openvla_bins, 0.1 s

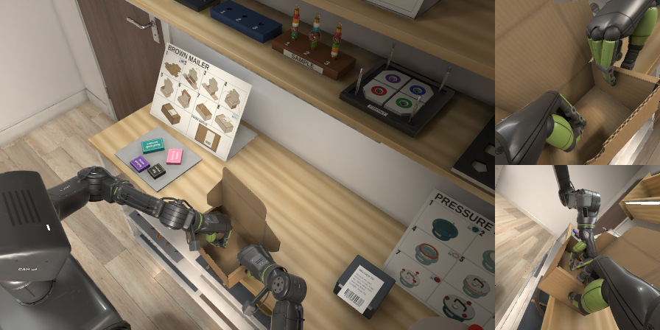R -7 289 1108, -17 38 91, -58 -78 22, 4, tips 16 32 124, 16 59 124, 7 45 63, -10 43 56, -22 42 51. L -73 242 1197, 12 70 71, -90 37 -21, 0, tips 14 -38 120, 23 -46 124, 4 -44 121, -10 -42 60, -21 -40 55. Base. Camera 1876, 0 -66 -75

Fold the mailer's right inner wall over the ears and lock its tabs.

128 129 129 124 130 126 0 126 120 132 127 135 132 128 128 128 128 128 128 128 128 128 128 128 128 128 128 128 0 128 128 128 128 128 128 128 128 128 128 128 128 128 128 128 128 128 128
